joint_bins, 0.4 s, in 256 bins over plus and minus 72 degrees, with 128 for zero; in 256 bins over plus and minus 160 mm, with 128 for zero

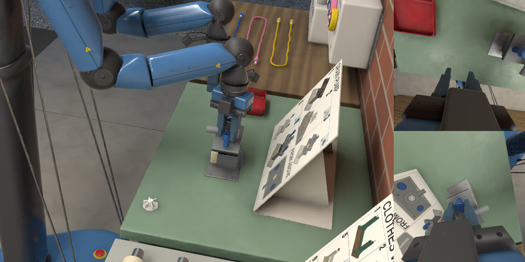R joints -25 17 84 0 -101 132, 496 -18 973, 0 0 -100, -96 29 0, 25. L joints 0 -2 110 0 -108 0, 419 218 983, 0 0 -100, 0 -100 0, 40. Torso joints 845. Base. Camera 580 -1199 1717, -12 84 -53, 98 19 8

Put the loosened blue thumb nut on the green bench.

128 128 128 128 127 36 45 128 128 128 128 128 128 108 128 128 128 128
